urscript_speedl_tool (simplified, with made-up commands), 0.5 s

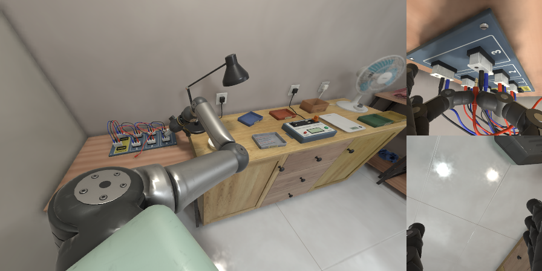R 480 558 -187, 0 100 0, -71 0 71, 126, tips 0 -75 145, 23 74 147, 0 74 147, -23 74 147. L -217 486 646, -67 69 27, -37 1 -93, 1, tips 0 12 129, 23 -78 146, 0 -8 131, -23 -77 146. Base. Head 45 38. Camera 552, 0 62 79, 100 0 0

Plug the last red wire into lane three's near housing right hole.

right: speedl(in_tool([0.000, 0.000, 0.000, 0.00, 0.00, 0.00]), a=5)
right: rq_move(0)
right: set_thumb([0.000, 0.000, 0.000])
right: set_index([0.000, 0.000, 0.000])
right: set_middle([0.000, 0.000, 0.000])
right: set_ring([0.000, 0.000, 0.000])
left: speedl(in_tool([0.030, 0.000, 0.025, 0.01, 0.03, -0.01]), a=5)
left: rq_move(255)
left: set_thumb([0.000, 0.000, 0.000])
left: set_index([0.000, 0.000, 0.000])
left: set_middle([0.000, 0.000, 0.000])
left: set_ring([0.000, 0.000, 0.000])
set_base([0.000, 0.000, 0.000])
set_head([0.00, 0.00])
